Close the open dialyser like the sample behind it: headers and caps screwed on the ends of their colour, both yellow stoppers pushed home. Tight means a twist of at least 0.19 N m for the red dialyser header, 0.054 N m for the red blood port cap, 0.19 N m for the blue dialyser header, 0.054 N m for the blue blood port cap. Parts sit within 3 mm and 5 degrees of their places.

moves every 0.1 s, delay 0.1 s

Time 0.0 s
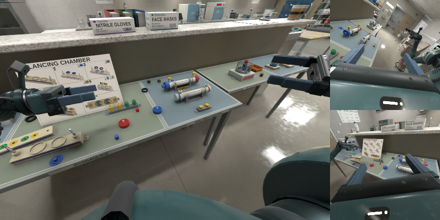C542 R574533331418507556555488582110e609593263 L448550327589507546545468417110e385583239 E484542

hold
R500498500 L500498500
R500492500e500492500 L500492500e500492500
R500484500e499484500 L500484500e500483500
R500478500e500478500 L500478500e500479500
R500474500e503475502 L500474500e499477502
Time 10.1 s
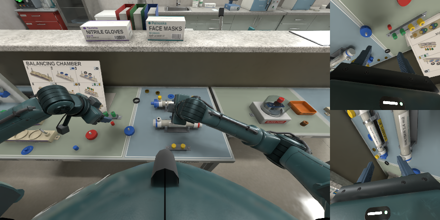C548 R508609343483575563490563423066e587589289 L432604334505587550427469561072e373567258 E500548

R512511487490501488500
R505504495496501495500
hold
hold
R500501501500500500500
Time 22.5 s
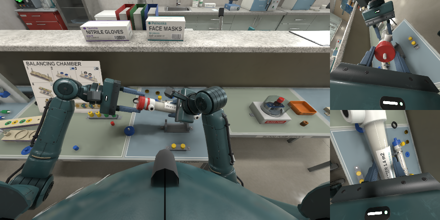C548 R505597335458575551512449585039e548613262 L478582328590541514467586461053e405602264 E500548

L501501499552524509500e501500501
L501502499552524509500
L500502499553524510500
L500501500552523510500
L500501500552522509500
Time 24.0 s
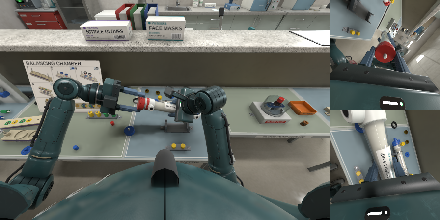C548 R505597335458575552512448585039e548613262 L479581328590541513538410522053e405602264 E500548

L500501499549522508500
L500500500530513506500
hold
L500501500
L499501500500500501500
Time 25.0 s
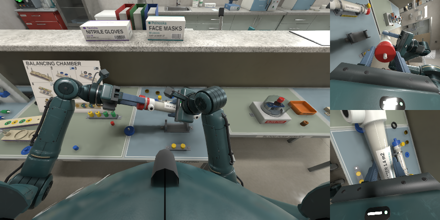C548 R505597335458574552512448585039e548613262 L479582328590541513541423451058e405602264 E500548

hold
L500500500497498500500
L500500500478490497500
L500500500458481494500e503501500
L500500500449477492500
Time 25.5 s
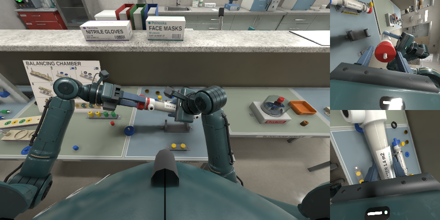C548 R505597335458575552512448585039e548613262 L479582328590542513543417466063e405601264 E500548

L500500499448477492500
L500500500447476492500
L500499500448476493500
L500500500448477492500e502501501
L500500500448477492500
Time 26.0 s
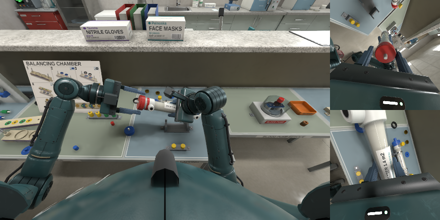C548 R505597335458575552512448585039e548613262 L479582328590542513523429567063e405601264 E500548

L500500500447476492500
L500499500447476493500
L500500499447476492500
L500500500448476492500e503502499
L500500500448477492500
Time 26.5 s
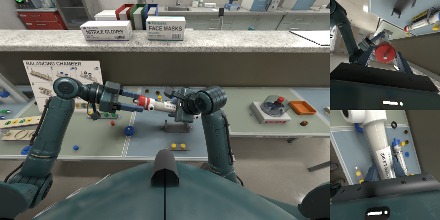C548 R505597335458575552512448585039e548613262 L479582328590542513477520595063e405601264 E500548

L500500500448477492500
L500500500447476492500
L500500500448476492500
L500500500448477492500
L500500500447477492500e503501501
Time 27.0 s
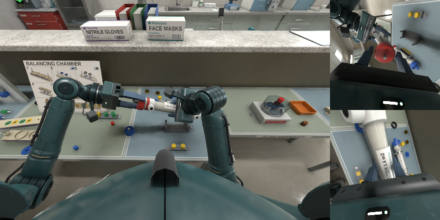C548 R505597335458575552512448585039e548613262 L479582328590541513457588518063e405602264 E500548

L500500500448477493500
L501500500451478493496
L500500499469486495500
L500500499490495498496
L500500500499499500496
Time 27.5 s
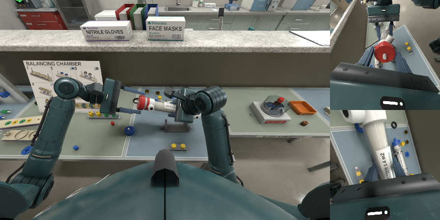C548 R505597335458575552512448585039e548613262 L479582328590541513478569431059e405602264 E500548

L500500500500500500496
L500500500500500500496
L500500500500500500496
hold
L500500500504502501496
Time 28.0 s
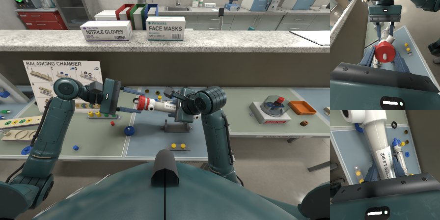C548 R505597335458575551512448585039e548613262 L479582328590541513479568430053e405602264 E500548

L500500500523510504505
L500500500542519507500
L500501499551523508500e502501500
L500501499552524508500
L500501500552524509500
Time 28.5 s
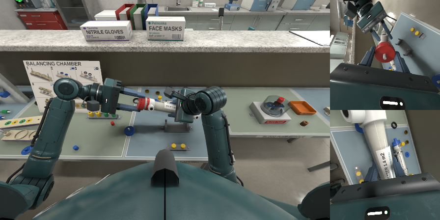C548 R505597335458574552512448585039e548613262 L479582328590541513460591492053e406602264 E500548

L500501500552524509500
L500501500553524509500
L500500500553523509500
L500500500553523509500e501501500
L500500500553523508500
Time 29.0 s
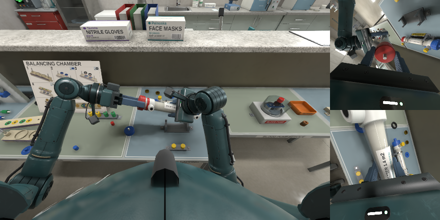C548 R505597335457574552512448585039e548613262 L479582328590541512469543585053e405602264 E500548

L500500500553523508500
L500501500553523508500
L500500500553523508500
L500500500552523508500
L500500500553524508500e502501500
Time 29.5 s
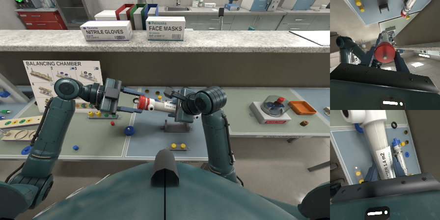C548 R505597335458574552512448585039e548613262 L479582328590541513512447584053e405602264 E500548

L500501500553524508500
L500501499552523508500
L500501499553524509500
L500500500552524509500
L500501500548522509500
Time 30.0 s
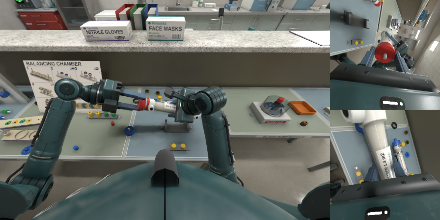C548 R505597335457574552512448585039e548613262 L479582328591540513542410489053e405602264 E500548

L500501500531513506500
hold
L500501500502500501500
hold
hold
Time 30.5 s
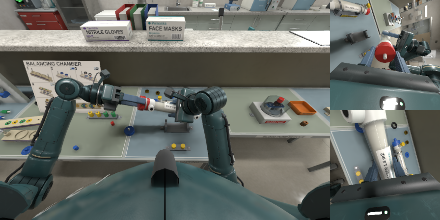C548 R505597335457574552511448585039e548613262 L479582328591541512541423451053e405602264 E500548

L500500500500499501510
hold
hold
L500500500500500501500
L500500500497499500500
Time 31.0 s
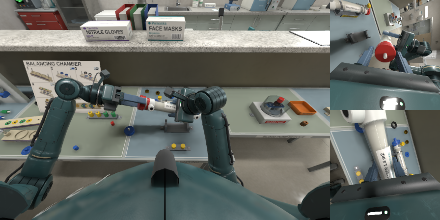C548 R505597335458575552512448585039e548613262 L479582328590541513542424451063e405602264 E500548

L500500500480491497500e503502500
L500500500461482494500
L500500500453479493500
L500500500453479493500
L500499500453478493500
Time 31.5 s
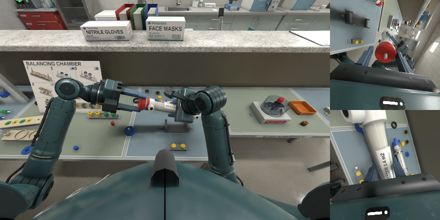C548 R505597335458575552512448585039e548613262 L479582328590541513540409512063e405602264 E500548

L500499500452478493500
L500500500452479493500e502501501
L500500500452479493500
L500500500452479493500
L500500500453478493500
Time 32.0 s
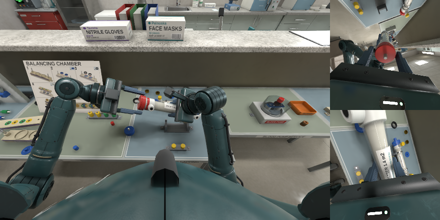C548 R505597335458575552512448585039e548613262 L479582328590542513507457590063e405602264 E500548

L500500500453478493500
L500500499453479493500e503501500
L500500500452479493500
L500500500452478493500
L500500500452478493500
